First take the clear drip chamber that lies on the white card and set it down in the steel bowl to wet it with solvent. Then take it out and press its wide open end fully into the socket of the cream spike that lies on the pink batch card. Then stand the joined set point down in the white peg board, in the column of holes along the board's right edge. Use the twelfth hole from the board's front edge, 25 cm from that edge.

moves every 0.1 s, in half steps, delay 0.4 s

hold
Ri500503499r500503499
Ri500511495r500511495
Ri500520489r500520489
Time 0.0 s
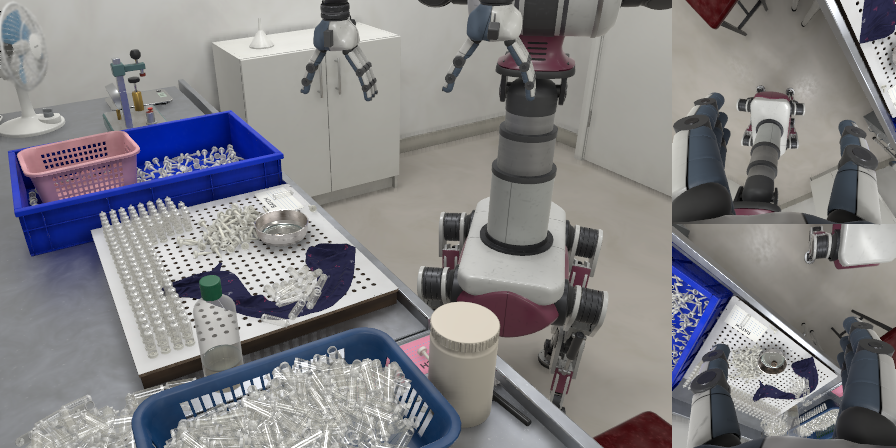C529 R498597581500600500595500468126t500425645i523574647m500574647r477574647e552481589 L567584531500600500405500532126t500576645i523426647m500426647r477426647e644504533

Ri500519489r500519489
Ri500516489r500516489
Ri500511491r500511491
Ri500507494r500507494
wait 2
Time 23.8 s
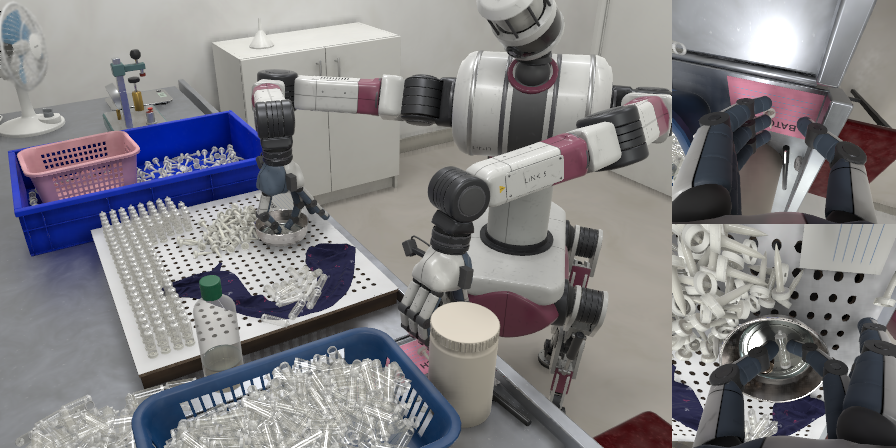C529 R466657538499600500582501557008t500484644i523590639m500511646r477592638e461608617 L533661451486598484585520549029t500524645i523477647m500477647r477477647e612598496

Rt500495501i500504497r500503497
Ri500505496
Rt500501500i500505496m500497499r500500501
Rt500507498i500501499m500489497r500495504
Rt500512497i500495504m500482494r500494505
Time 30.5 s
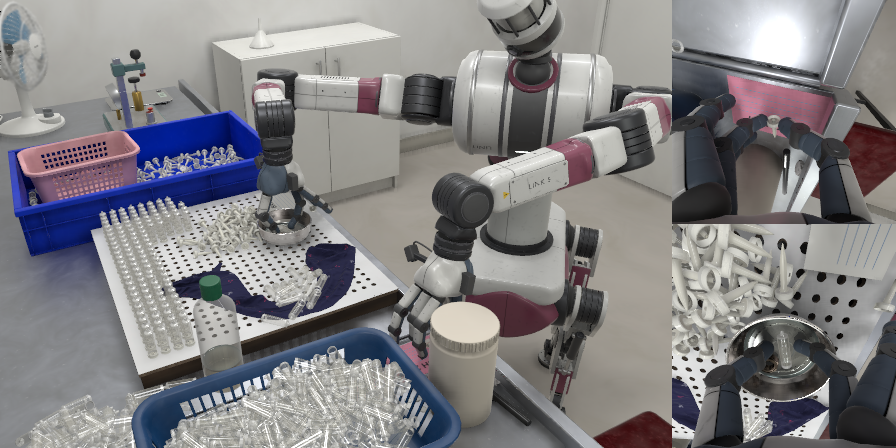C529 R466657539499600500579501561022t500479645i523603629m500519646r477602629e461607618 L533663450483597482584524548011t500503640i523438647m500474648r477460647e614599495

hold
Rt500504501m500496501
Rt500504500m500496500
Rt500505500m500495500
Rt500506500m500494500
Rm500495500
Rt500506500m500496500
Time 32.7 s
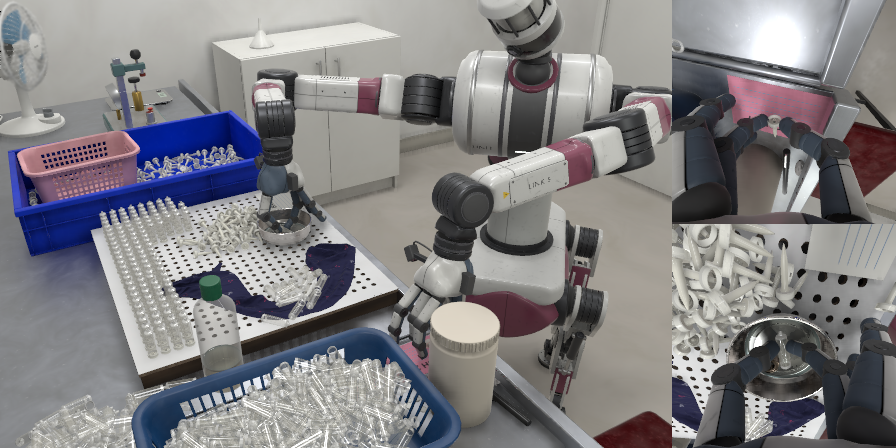C529 R466656539499600500579501561005t500486644i523587641m500509646r477585642e461607618 L533662450483597483584523548012t500504641i523438647m500474648r477460647e614599495

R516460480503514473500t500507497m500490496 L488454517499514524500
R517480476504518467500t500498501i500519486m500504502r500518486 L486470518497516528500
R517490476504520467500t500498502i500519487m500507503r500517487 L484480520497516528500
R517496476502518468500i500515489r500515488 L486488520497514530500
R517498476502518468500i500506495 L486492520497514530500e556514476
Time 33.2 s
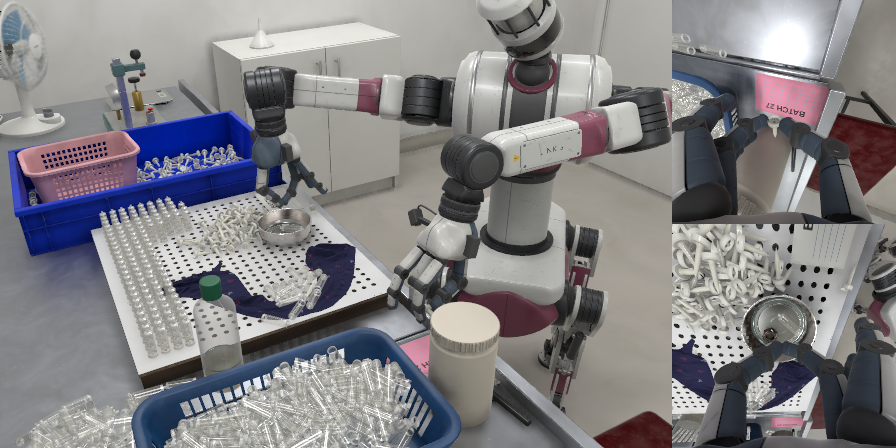C529 R468640537509600500582492557000t500491643i523583643m500503643r477585643e461604613 L532646452474595481584531545012t500504641i523438647m500474648r477460647e619590494

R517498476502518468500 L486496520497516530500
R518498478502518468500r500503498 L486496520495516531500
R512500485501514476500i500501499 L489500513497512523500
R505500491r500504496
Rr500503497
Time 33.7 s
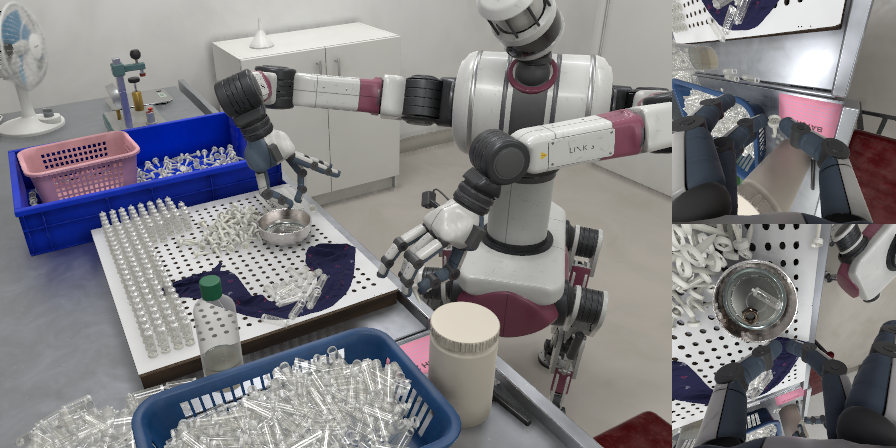C529 R473637530538593500584466542003t500488645i523602630m500510646r477598633e461602607 L527641457448584484578554532012t500504641i523438647m500474648r477460647e633588488

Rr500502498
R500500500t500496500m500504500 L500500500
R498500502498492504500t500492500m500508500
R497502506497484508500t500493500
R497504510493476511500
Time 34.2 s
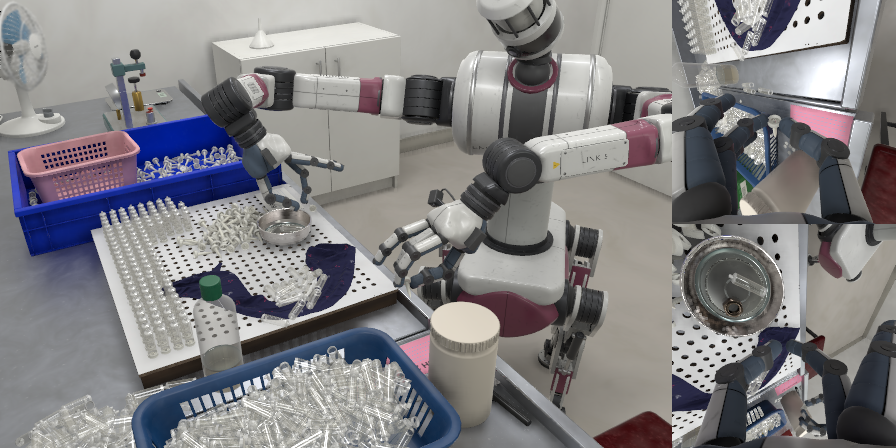C529 R476637527550587497581454535004t500488645i523601630m500510646r477602629e461603606 L526641459437576486572564526012t500504641i523438647m500474648r477460647e640591485

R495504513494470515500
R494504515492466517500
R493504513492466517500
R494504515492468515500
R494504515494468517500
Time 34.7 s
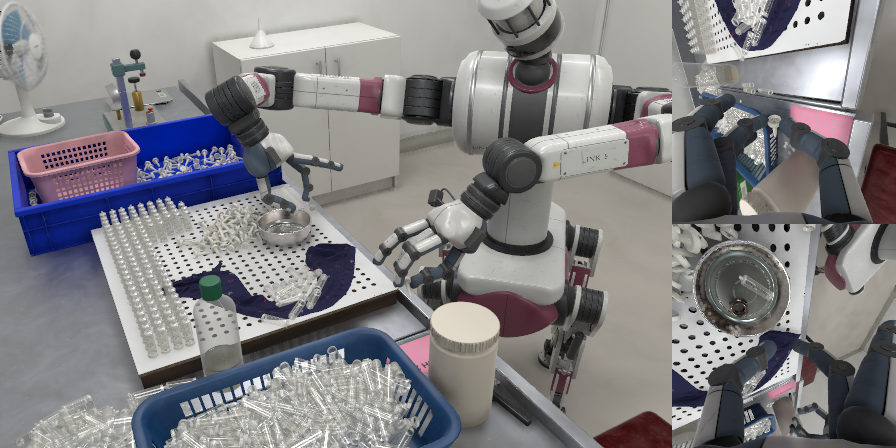C529 R475637529545589500579460547018t500482645i523601630m500517646r477602629e461602606 L525641459437577486572564526012t500504641i523438647m500474648r477460647e640591485

R496506515492466517500
R495506513492466517500
R494504515492468515500
R494504515494468515500
R496504515494466517500
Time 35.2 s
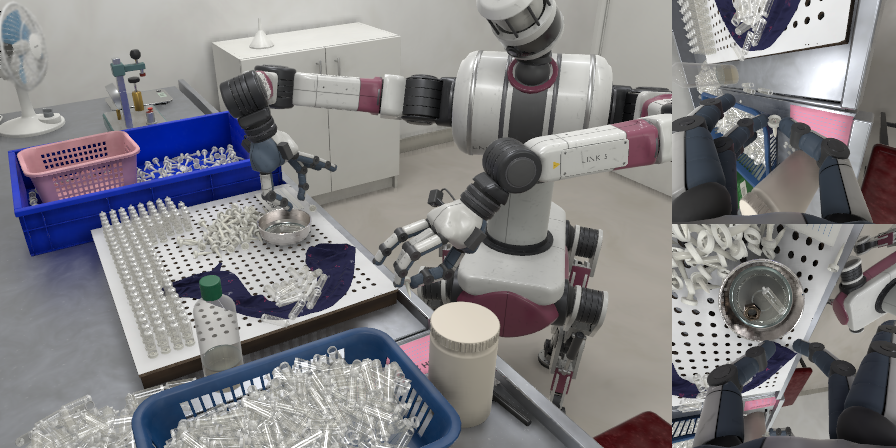C529 R473638533530595505566476571019t500481645i523601630m500518646r477602629e461602607 L525641459437577486572564526012t500504641i523438647m500474648r477460647e640591485

R496506515492466517500
R494508515492468517500
R494510515492468515500
R495518513494470515500
R497526512495474513500
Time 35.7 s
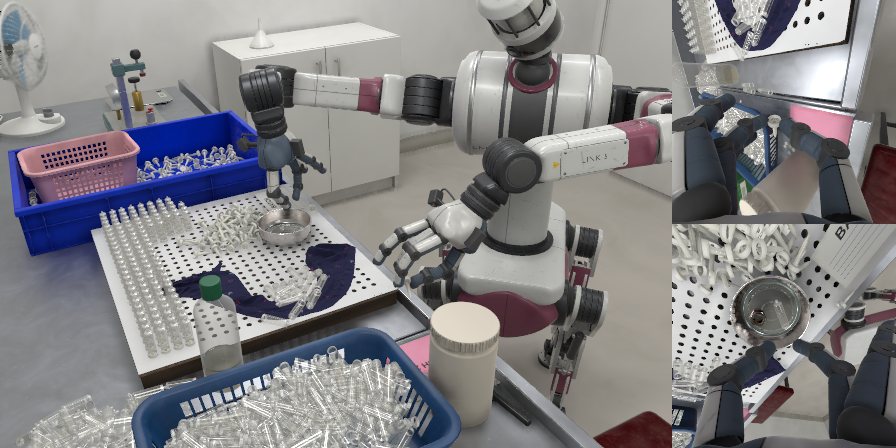C529 R471640537514599505543490590019t500481645i523601630m500518646r477602629e461603610 L525641459437577486572564526012t500504641i523438647m500474648r477460647e640591485

R497534508497484506500
R498538502498494502500
R500528500
hold
R500502500
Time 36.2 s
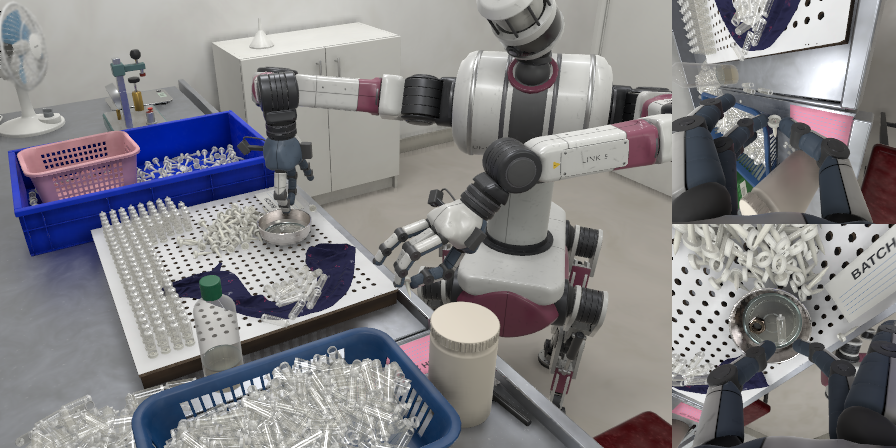C529 R470644540500600500519499598019t500481645i523601630m500518646r477602629e461605616 L526641459437577486572564526012t500504641i523438647m500474648r477460647e640591485

hold
hold
R498508496508504497500t500501500
R495518493518508496500t500505498i500500499m500494498r500499501
R495522493520510496500t500503500i500501499m500497500r500501500
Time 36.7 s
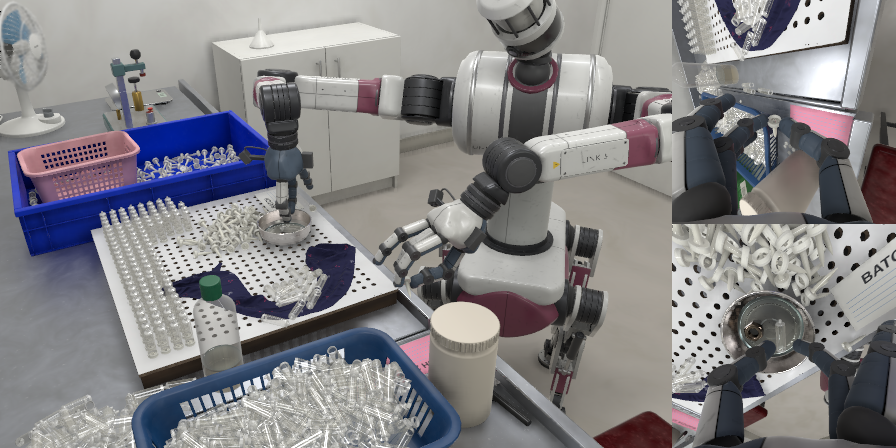C529 R470649540500600500518500598019t500481645i523601630m500518646r477602629e461607617 L526640459437577486572564526012t500504641i523438647m500474648r477460647e640591485

R495522494516508496500t500503499m500496499r500499501
R498518498510504499500t500508497i500500499m500489496r500496504
R500516500504502500500t500501500i500503497m500499500r500499500
R500512500t500505499i500501499m500494498r500500499
Rt500499501i500505496m500502502r500503497
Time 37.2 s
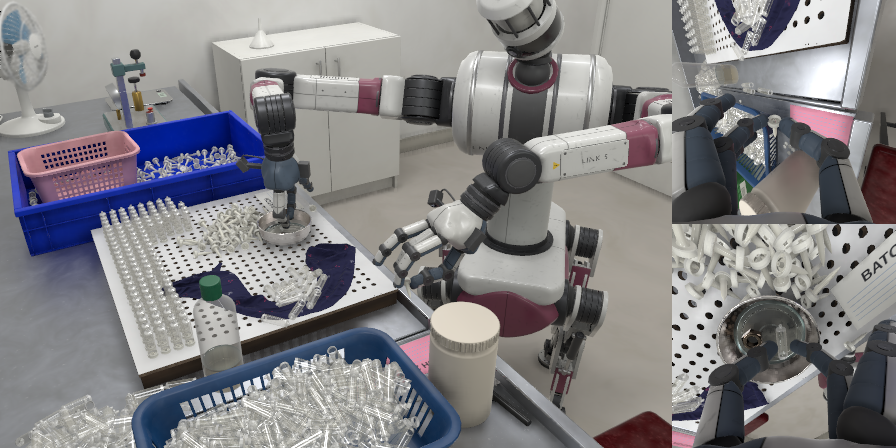C529 R469653539503599511523489597013t500484644i523599632m500515646r477603629e461605612 L525641459437577486572564526012t500504641i523438647m500474648r477460647e639591485

Rt500497502i500504496m500504503
Rt500495502m500506503
Ri500504496m500504501
Rt500501500i500504497m500498499
Rt500504499i500502498m500494498r500497503
